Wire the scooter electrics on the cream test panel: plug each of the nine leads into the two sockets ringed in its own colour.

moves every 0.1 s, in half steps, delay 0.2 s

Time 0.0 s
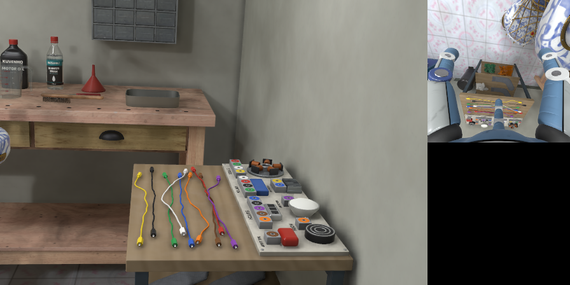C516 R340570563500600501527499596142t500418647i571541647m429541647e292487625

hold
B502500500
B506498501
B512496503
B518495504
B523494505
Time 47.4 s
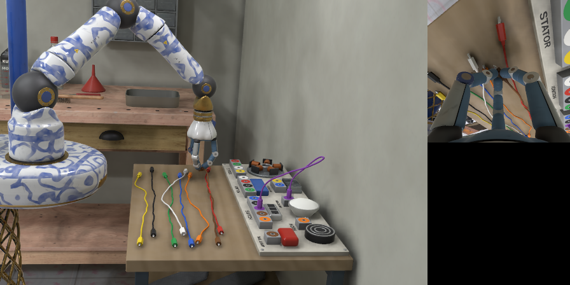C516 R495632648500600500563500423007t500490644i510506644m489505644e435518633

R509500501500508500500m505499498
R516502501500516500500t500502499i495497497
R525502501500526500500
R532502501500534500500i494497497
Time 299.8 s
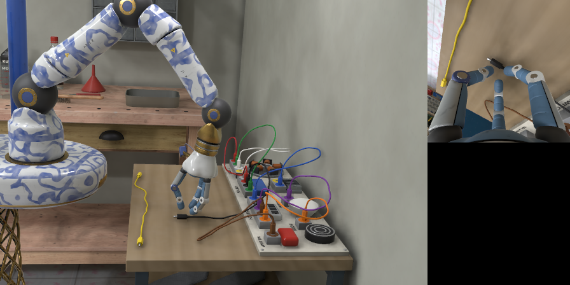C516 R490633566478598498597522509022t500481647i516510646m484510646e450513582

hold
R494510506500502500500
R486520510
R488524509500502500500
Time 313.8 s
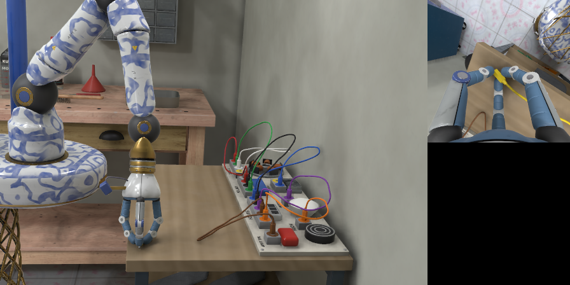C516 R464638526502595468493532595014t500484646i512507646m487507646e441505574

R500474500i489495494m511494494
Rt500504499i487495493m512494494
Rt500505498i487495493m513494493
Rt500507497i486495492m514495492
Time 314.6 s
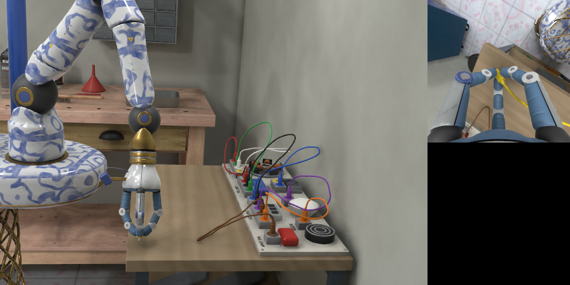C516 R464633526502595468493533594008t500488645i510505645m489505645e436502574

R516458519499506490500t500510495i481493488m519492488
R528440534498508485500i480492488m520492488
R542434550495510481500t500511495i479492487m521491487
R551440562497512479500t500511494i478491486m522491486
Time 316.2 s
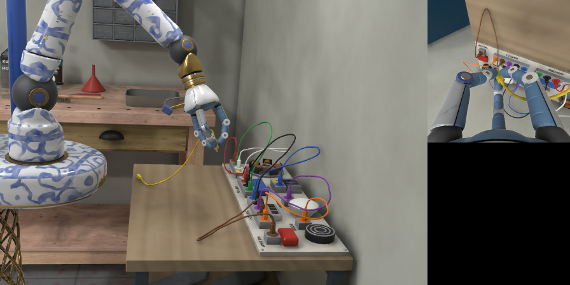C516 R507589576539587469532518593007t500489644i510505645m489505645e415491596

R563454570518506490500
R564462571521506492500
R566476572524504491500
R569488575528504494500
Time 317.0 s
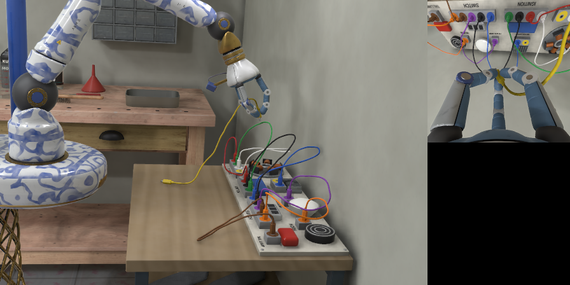C516 R536578609546589495541484590007t500489644i510506645m490506645e431499601

R542568542534508502500
R532586532536510503500i472490480
R526598526537510504500
R526600523537510504500
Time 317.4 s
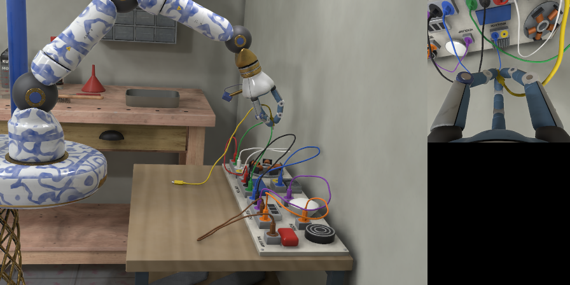C516 R546591620544589514548464580007t500489644i510506645m490506645e443508600

R524598522535510505500
R522596521535510505500t500516490i476486482m525486482
R517586515527510505500
R511576509520506503500
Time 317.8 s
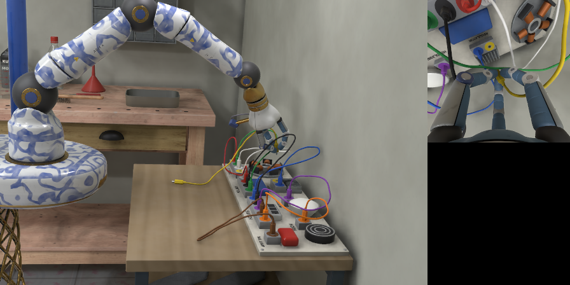C516 R551611626542584533555447564007t500489644i510505645m490506645e455520592

R506556506512502500500
R502536501
R498518499
R498506499
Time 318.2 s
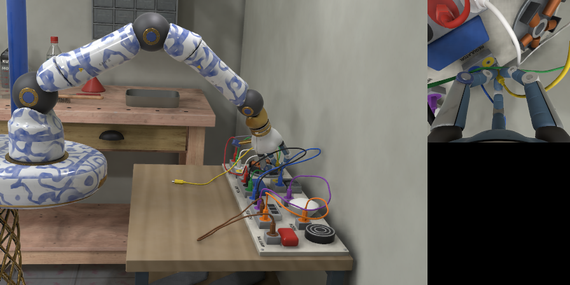C516 R553624628542582540558442557006t500489644i510505645m490505645e461528587

hold
hold
hold
R500502500495500508500
R503506499489500514500
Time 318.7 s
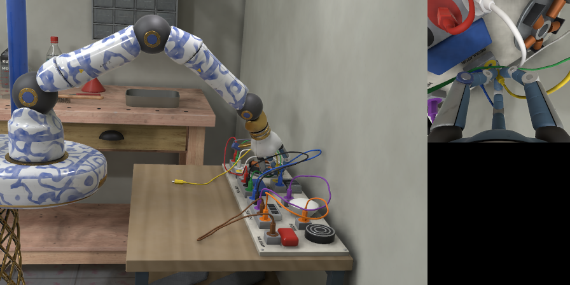C516 R553624628542582540558442557006t500489644i510505645m490505645e461529587

R504506500487500518500
R503506499488502516500
R501508498492502509500
R501510498
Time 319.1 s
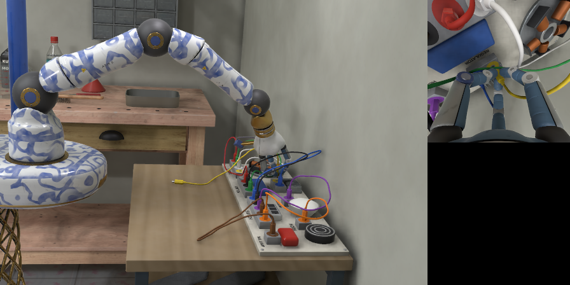C516 R553626628532589533564454562006t500489644i510505645m490505645e463532595

R507506497
R510502495
R513502494
R510500495
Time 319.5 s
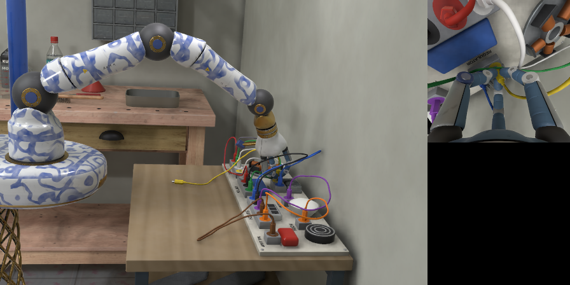C516 R555627627531590531565456562006t500489644i510505645m490505645e464535596

R500500500
R487500506
R484500507
R491500504
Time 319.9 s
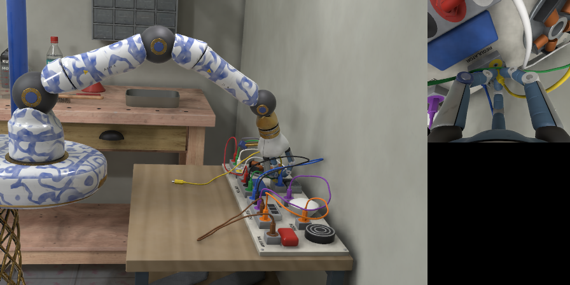C516 R555627627531590531565456562006t500489644i510505645m490505645e464535596

R499502502
R502504501
R503506499
R501508498
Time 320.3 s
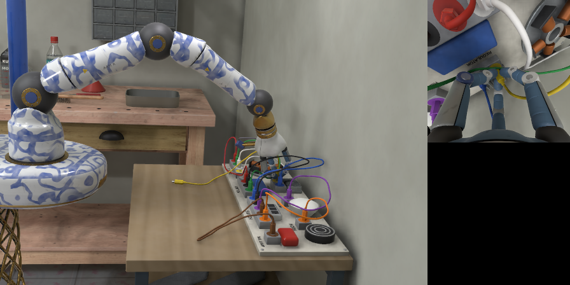C516 R554628627531590531565456562006t500489644i510505645m490505645e463534596

R500510500
R500514500
R500512500
hold
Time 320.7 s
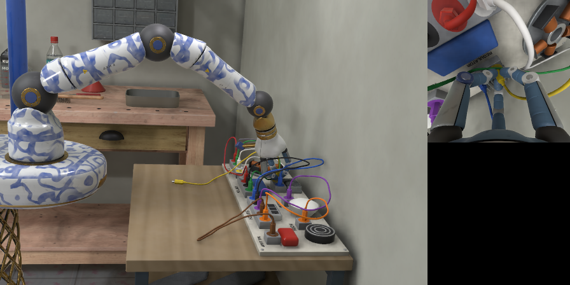C516 R554629627531590531565456562006t500490644i510505645m490506645e464535596

hold
R502516501t500522485i468482472m532482472
R502522501t500524484i467482470m533481470
R502524501t500524483i466481469m534481469
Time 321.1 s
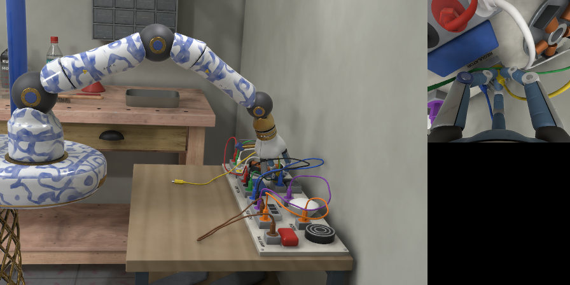C516 R554629627531590531565456562006t500490644i510505645m490506645e464535596

R501522503
R501522503
R500522500
R502522501
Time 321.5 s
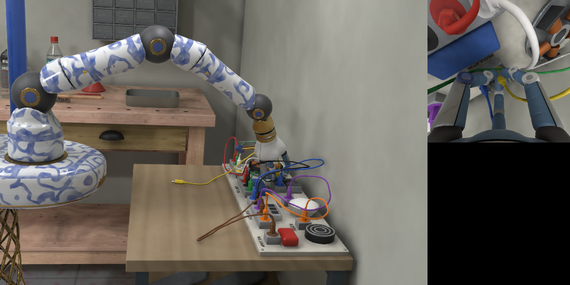C516 R554630627532590531565455562005t500492642i510506645m490507645e464536596

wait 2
R502512501
R500504500t500521486i467480470m533480470
R500504500t500514492i474485480m525484480
Rt500501500i491495495m509494495
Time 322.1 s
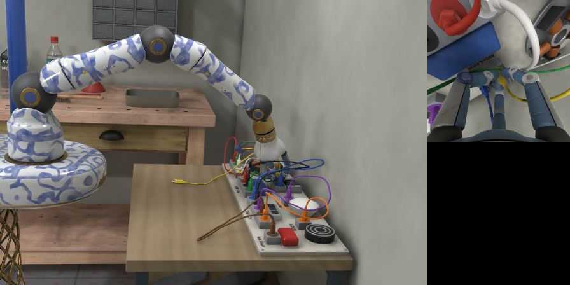C516 R554630627531590531565456562005t500492642i510506645m490507645e464536596

Rt500491504i505503501m495502501
Rt500489504i507504502m493503502
R500506500t500488505i507504502m493503502
R500504500t500485505i506503501m493503501
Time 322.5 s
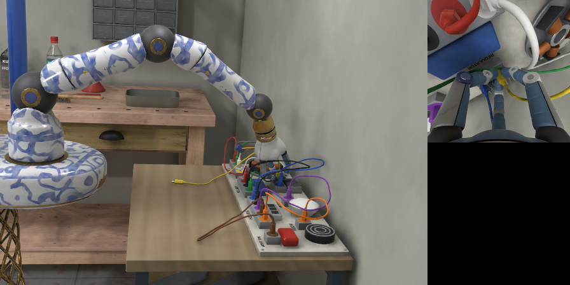C516 R554630627531590531565456562011t500490643i513508646m487508646e464536596

R500500500t500483506i505503501m494503501e499500509
R498492499t500481506i502501500m495502500
R493480493t500475505i505503500m495503500
R485468486t500474503i506504500m495503500
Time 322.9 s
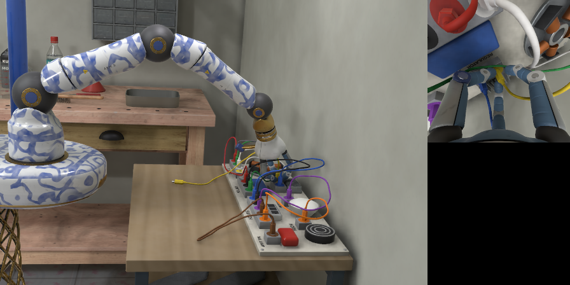C516 R554629627531590531565456562026t500482645i519511647m480511647e464535597

R477454476t500480501
R470444469
R468434468t500498500
R471420470t500504499
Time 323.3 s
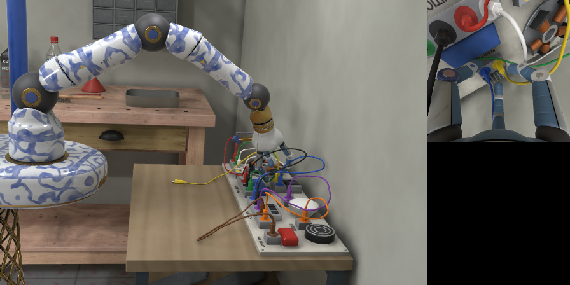C516 R549620623531590531565456562051t500457648i525514647m475514647e459525594

R476408478501500503500t500509499
R476402485501502506500t500512499
R475400491503508511500t500510499
R471400498506514518500t500503499i497498499m504498499
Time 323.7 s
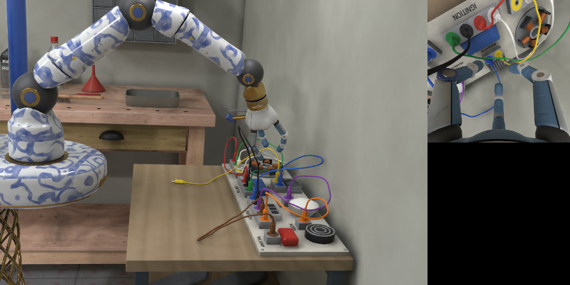C516 R543601618531590531566456561047t500464647i525515647m475514647e450513591

R461408506507520523500t500505500i495497500m506497500
R448426512506522528500t500509500
R429452515505522529500t500512500i496497500m505497500
R416478518504522528500t500506500i495497500m504497500
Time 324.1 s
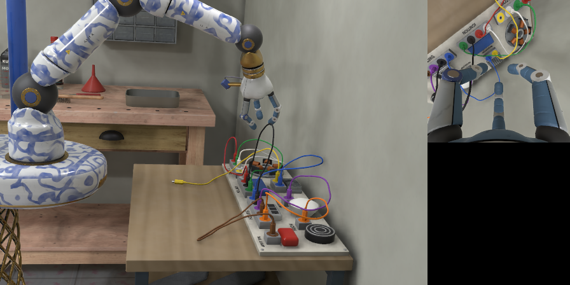C516 R534582618521592532579465549035t500472647i521513647m479512647e442506592

R409506521501522529500t500501499i498499499m502499499
R409530521498522529500t500507497i489494495m511494495
R416550518495522527500t500502500i498499500m501499500
R421566517493520526500t500506498i492495497m508495497
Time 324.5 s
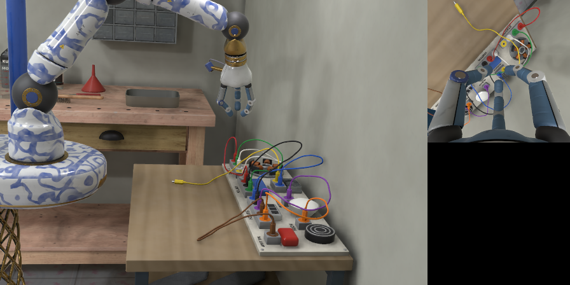C516 R515582622507595531592482535022t500480646i516510646m484509646e433500594

R428576517490520524500t500512494i485491491m515491491
R437580515486520522500t500498501i503502501m497502501
R442586514482522522500e512514538
R449590511480522521500t500492504e519522545
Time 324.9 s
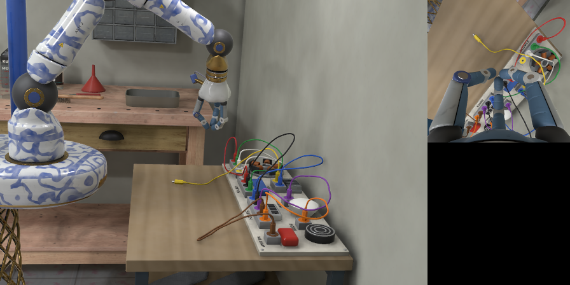C516 R498598626494597523598501520001t500489642i507503641m493503642e432499598

R455594512478522517500
R459594510479522515500i502501501
R467590508480520513500
R472582506482518510500
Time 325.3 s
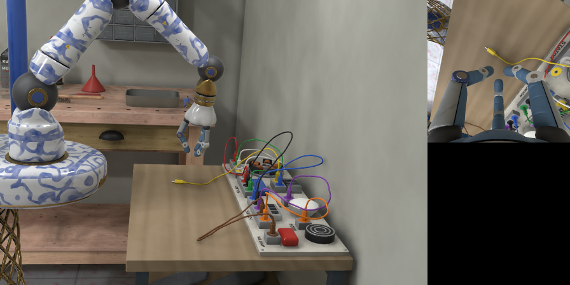C516 R488618628484598510599516502021t500481646i516510646m484509646e437506608

R482558506487512506500
R490534501
R497516498499502502500
hold
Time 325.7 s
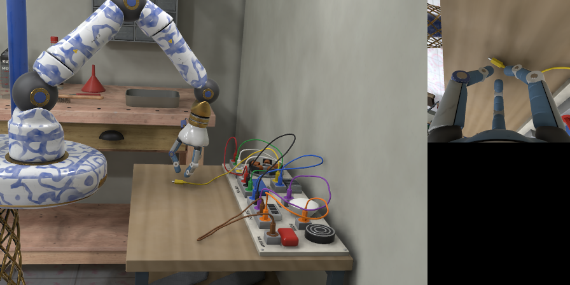C516 R484632629479598502597521491022t500481646i517510646m484509646e442513615

hold
hold
R500498500
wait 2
R496510510501488498500
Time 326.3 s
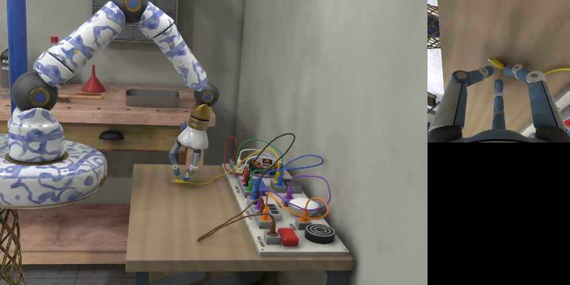C516 R484632628478598502597522490022t500481646i517510646m484509646e443513615

R492522516499480497500
R493526512498486499500
R493522503
R494514499
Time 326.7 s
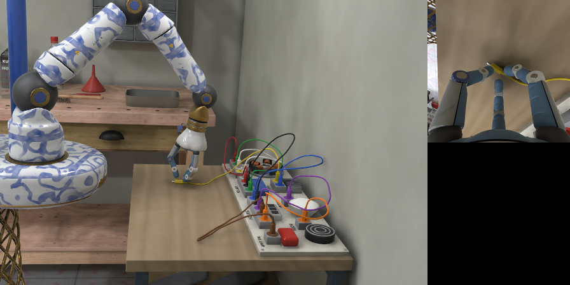C516 R482636631479598500598521500022t500481646i517510646m484509646e443515617

R491506499
R490506501
R488506500t500499502i498499500m501499500
R488508500501500506500t500501502i496498500m503498500
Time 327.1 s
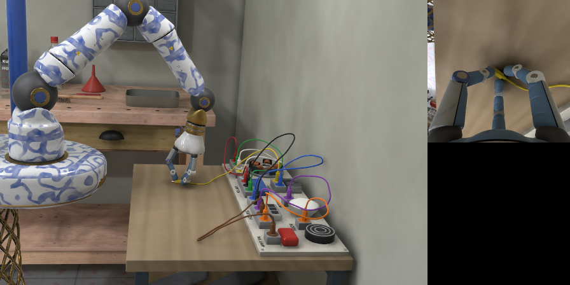C516 R481637631479598500598521500019t500484644i517510646m484509646e443515617

R491510499501500510500
R496510500500500514500t500496502i496498500m499501500
R496510500500500514500i496498500
R496504500501500510500i496498500
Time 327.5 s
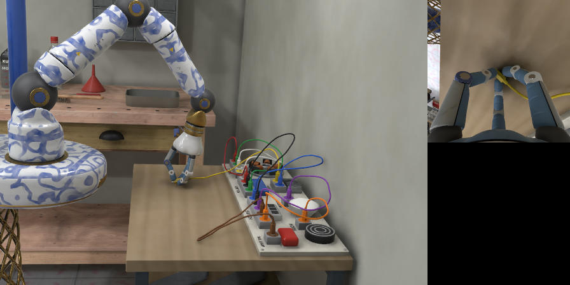C516 R479638631472596500596528500014t500487645i513508646m485508646e445517617

R494494499499500506500t500499501i501500500m500500501
R496478500t500506498i495497497m507496498
R499464502t500507497i493496495m509495496
R500474500t500507497i491495495m510495495
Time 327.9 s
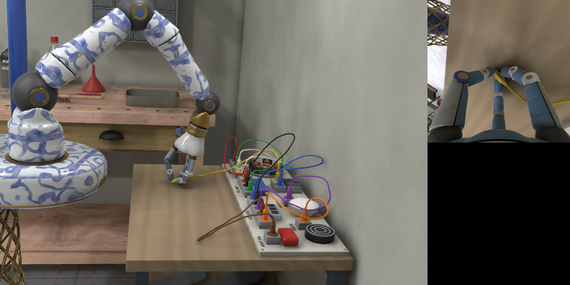C516 R478636631467595500595533500014t500484646i511506646m485508646e446517617

Rt500505498i490495495m510495495
Rt500505498i489495494m510495495
Rt500506498i488495494m511495495
Rt500507497i487495493m512495494
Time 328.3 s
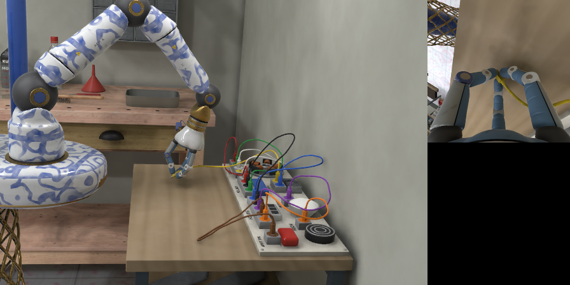C516 R478633631467595500595533500009t500488645i510504645m487506645e445515616

Ri486495492m514494493
R502494501503498499500t500508496i485494491m515494492
R506482501507494497500t500508495i484493490m516493491
R511466502511490493500t500509495i483493490m517493491
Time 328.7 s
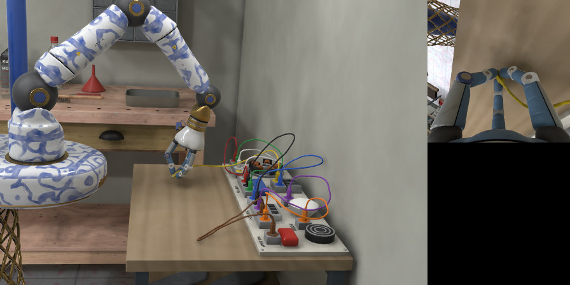C516 R478632631468595500595532501008t500489645i510504645m487506645e444515616

R518448504518484490500t500509495i482493489m518492490
R526434507522480488500t500510495i481492488m519492489
R532428508524478484500t500510494i480492487m520491488
R534426509525478483500t500511494i479491486
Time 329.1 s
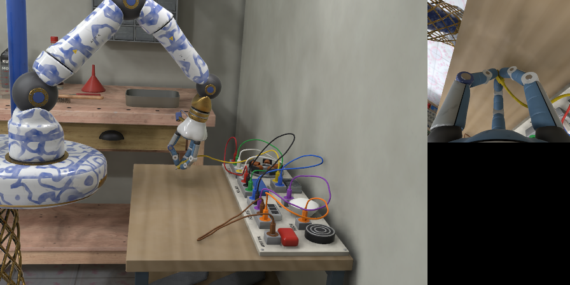C516 R483622632474596509596524515008t500489644i510504645m487506645e440509609

R537426509525478483500t500512493i478491485m522491486
R541426509523478481500i477491484m523490485
R545426511523478479500t500513493i476490484
R546426512521478478500t500513492i475490482m524489484
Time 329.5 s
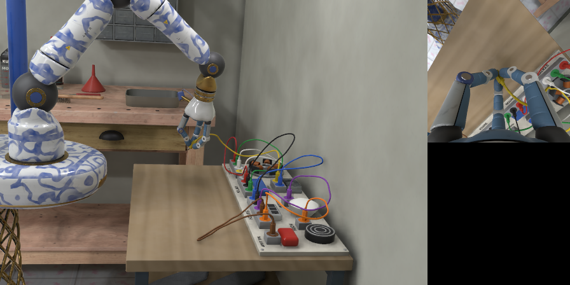C516 R491606635485596523594507534007t500490644i509504645m488507645e435502601

R550428514521478478500t500514492i474489482m525489483
R553432514519476477500e494494487
R556440516516478475500
R558462517514478473500i474490481m526489482
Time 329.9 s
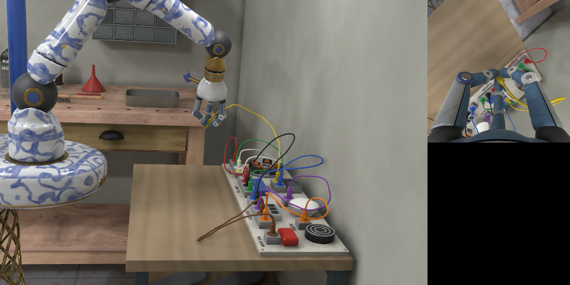C516 R502590638496593536586485549007t500490644i509504645m488507645e433500597

R554500515512478472500
R548536513511476471500
R538566512509476470500
R532584508506476471500
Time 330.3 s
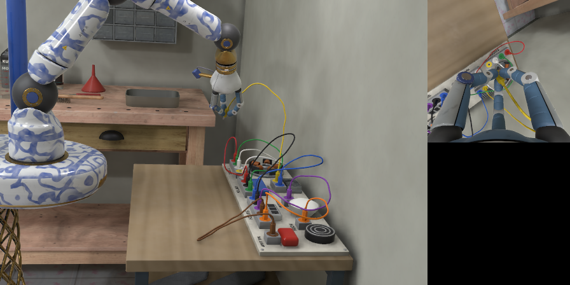C516 R514588641508589544570464561007t500490644i509505645m488507645e437502595

R531588507505476470500
R530588509502476471500
R528588508501478472500i473490480
R524582508500480477500
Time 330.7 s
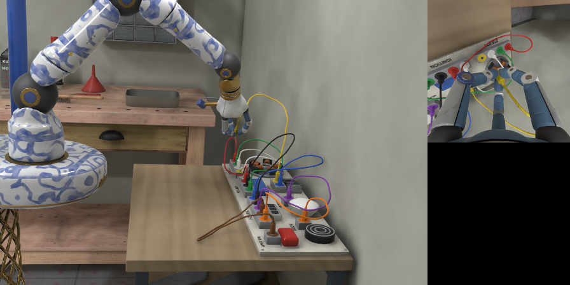C516 R522606644518585550548448571007t500490644i509505645m488507645e446509591

R517572503501486484500
R508556503500492488500
R502538501
R500520500
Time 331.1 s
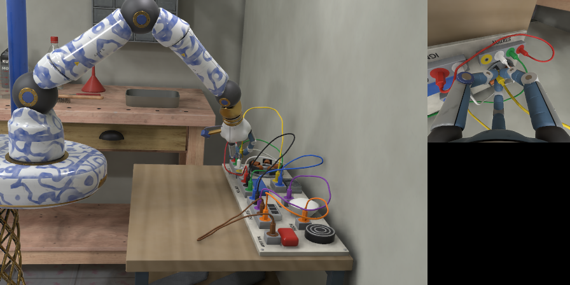C516 R526621645523582553533443575007t500490644i509505645m488507645e455519586

R500508500
Rt500513493i472490480m527489482
R498500499
hold
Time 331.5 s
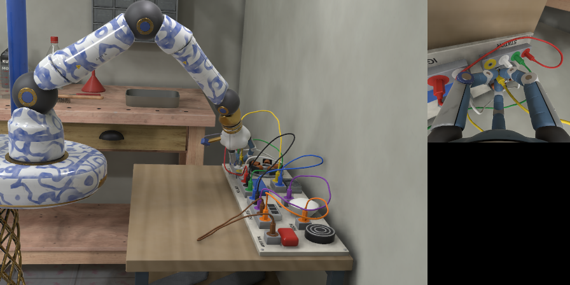C516 R526624645524582553532442575007t500490644i509505645m488507645e456521586

hold
hold
hold
R498510499488500509500
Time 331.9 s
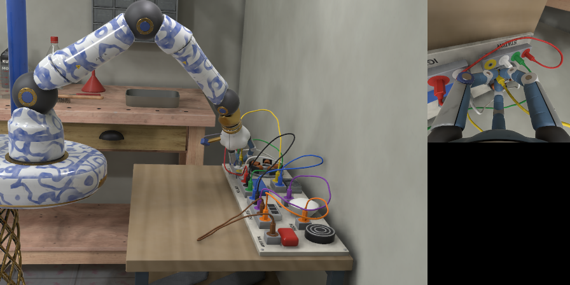C516 R526624645524582553532442575007t500490644i509505645m488507645e456520586

R498516499476500516500t500512493i472490479m528490481
R501514506481500512500
R505510503
R504508500
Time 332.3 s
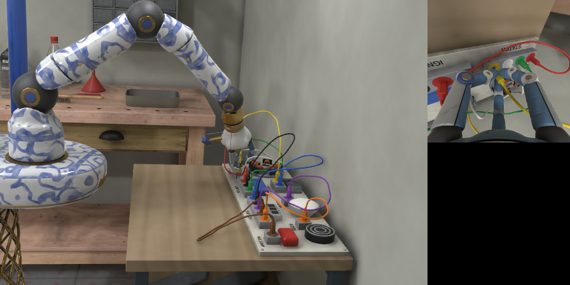C516 R526627645517589543536453581007t500490644i509505645m488507645e456521596

R502506501
R500510500
R498512499
R500512500t500511494i473490480
